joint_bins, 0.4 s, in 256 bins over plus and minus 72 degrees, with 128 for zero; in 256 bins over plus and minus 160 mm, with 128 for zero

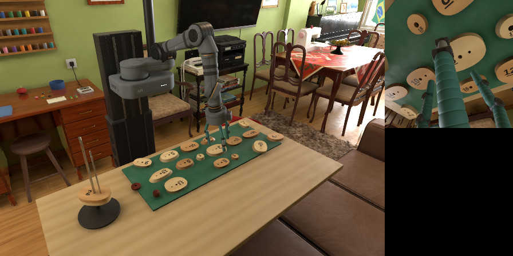R joints -75 69 59 110 51 14 -57, 452 244 845, 4 18 -98, 11 -98 -17, 98. Torso joints 864. Base. Camera 1218 -492 1526, -70 52 -49, 59 80 -1

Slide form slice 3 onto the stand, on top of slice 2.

124 132 134 123 131 127 125 158 128 128 128 128
